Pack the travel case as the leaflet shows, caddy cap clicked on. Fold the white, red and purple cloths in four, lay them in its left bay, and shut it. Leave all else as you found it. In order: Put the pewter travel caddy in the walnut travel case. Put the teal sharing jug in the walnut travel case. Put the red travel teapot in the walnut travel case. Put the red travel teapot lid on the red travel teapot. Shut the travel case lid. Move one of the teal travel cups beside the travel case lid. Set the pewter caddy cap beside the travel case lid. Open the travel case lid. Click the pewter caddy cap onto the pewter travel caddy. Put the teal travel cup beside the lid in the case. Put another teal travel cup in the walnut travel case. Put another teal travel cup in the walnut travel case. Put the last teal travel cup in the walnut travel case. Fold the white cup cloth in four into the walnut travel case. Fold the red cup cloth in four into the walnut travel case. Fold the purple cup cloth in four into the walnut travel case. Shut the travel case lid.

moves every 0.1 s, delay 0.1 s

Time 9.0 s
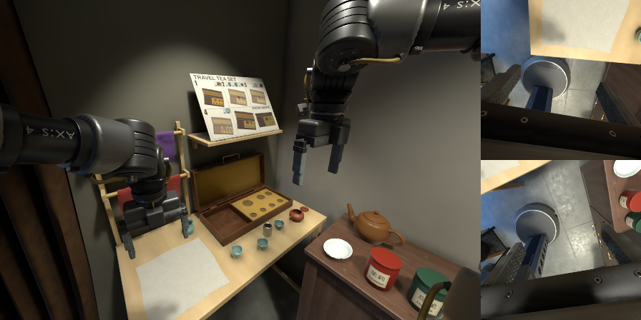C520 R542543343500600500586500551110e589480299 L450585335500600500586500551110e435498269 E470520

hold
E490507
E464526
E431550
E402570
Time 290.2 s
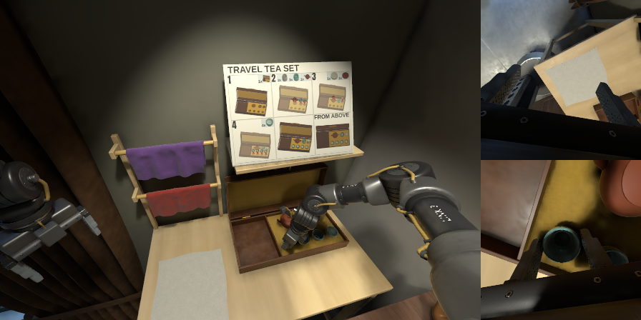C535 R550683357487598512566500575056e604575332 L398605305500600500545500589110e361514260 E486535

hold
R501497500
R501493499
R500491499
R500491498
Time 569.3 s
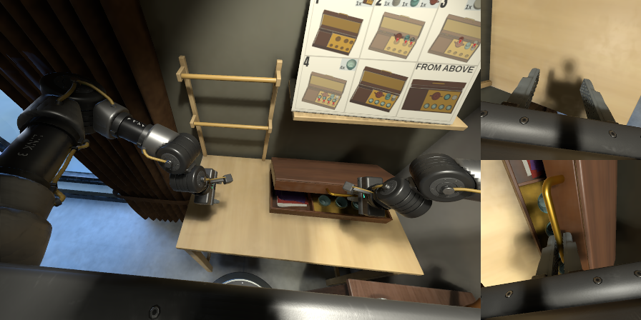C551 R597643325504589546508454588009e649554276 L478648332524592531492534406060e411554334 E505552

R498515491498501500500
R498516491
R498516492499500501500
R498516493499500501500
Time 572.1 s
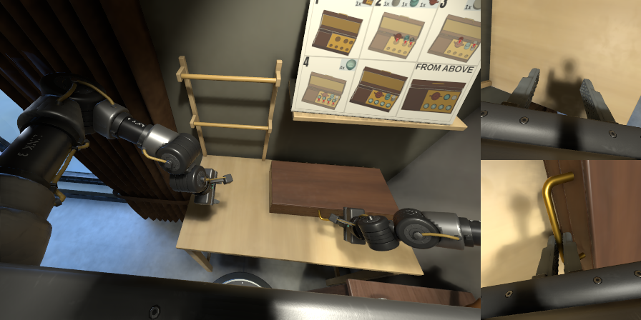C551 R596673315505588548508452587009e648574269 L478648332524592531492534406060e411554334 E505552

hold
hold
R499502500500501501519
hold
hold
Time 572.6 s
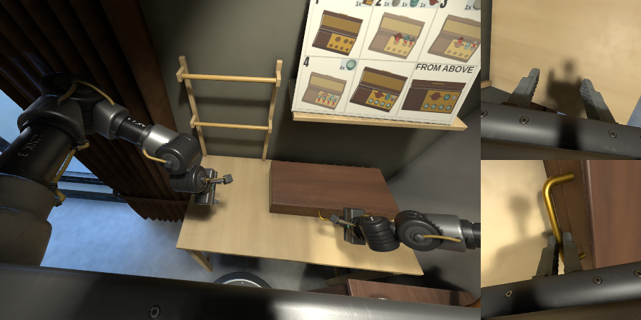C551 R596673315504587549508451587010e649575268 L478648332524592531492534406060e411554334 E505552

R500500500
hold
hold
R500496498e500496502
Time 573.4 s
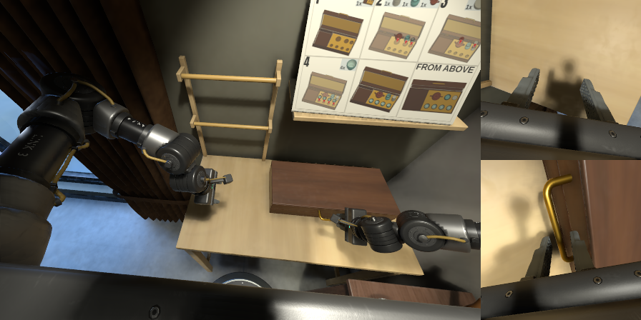C551 R595670314504587548509451587028e649573268 L478648332524592531492534406060e411554334 E505552

R500491496
R499490495
R499488494
R499486494
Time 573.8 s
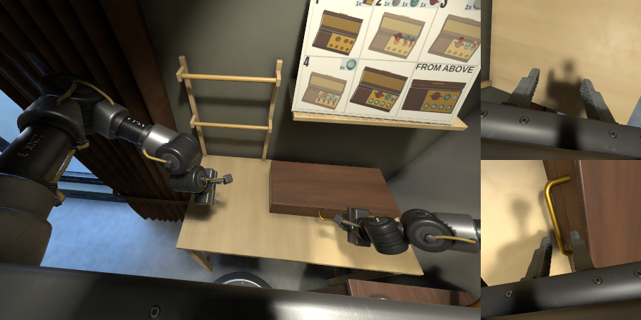C551 R595666312504587548509451587028e651571266 L478648332524592531492534406060e411554334 E505552

R500486494
R500486494
R500487494
R500492496
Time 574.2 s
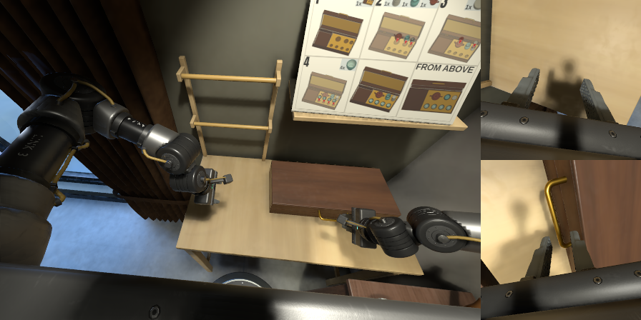C551 R595660310504587549509451587028e652568264 L478648332524592531492534406060e411554334 E505552

hold
hold
hold
hold
R499487498494499501540 L500500500500500500540
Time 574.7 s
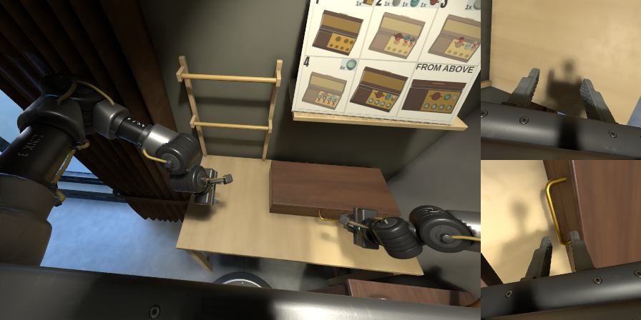C551 R595659309504587548509451587028e653567264 L478648332524592531492534406060e411554334 E505552

R500475495489499501540 L500500500500500500540
R502467495486500500540e491462534 L499500500500500500540
R503469494486501500540e491462527 L499500500500500500532
R504467494485501500540
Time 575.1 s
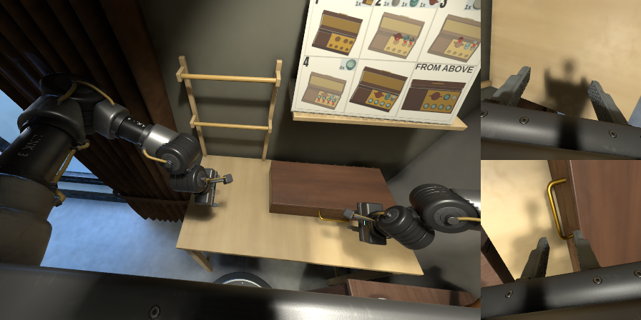C551 R595651307502592538508462592044e651558272 L478648332524592531492534406092e411555334 E505552

R504470492486500500540
R503480495491500500538
R501492498 L500500500
hold
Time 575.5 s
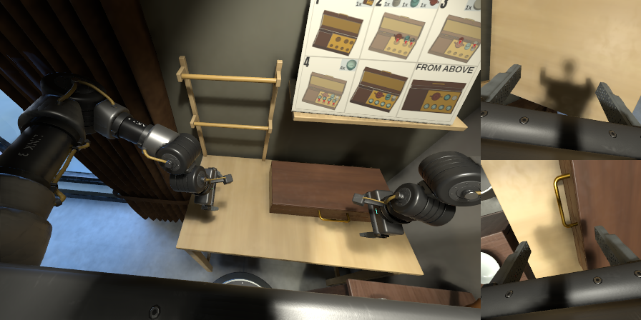C551 R596640305501597522509478597101e649546276 L479648332524592531492534406110e412554334 E505552

R500499500499500500500
R500500500
hold
hold
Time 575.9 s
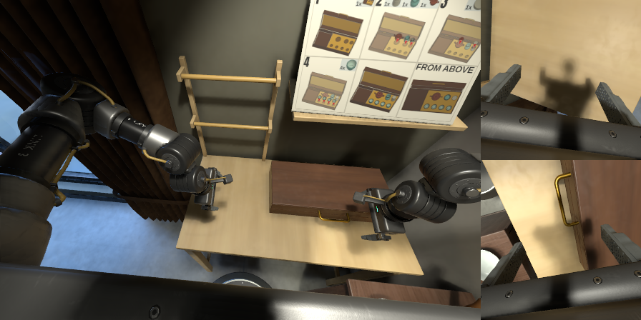C551 R596640305501598521509479597110e649546276 L478648332524592531492534406110e412555333 E505552

hold
L500499499
hold
hold
hold
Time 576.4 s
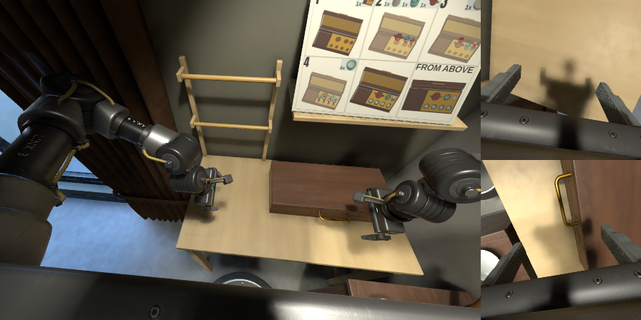C551 R596640305501598521509479597110e649546277 L478648332524592531492534406110e412554334 E505552

hold
hold
hold
hold
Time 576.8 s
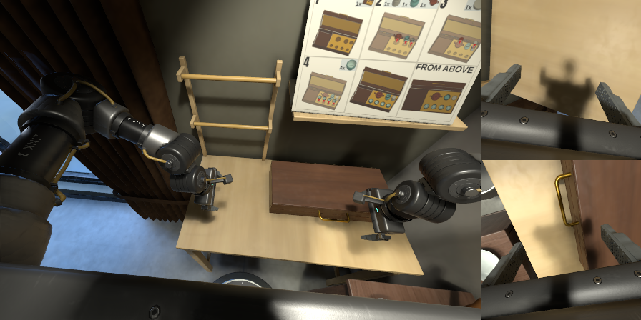C551 R596640305501598521509479597110e649546277 L478648332524592531492534406110e412554334 E505552

hold
hold
hold
hold
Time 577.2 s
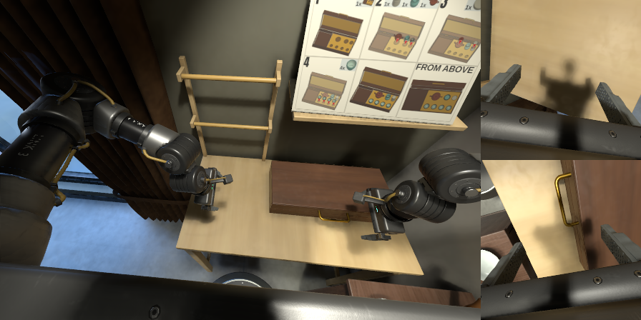C551 R596640305501598521509479597110e649546277 L478648332524592531492534406110e412554334 E505552

done
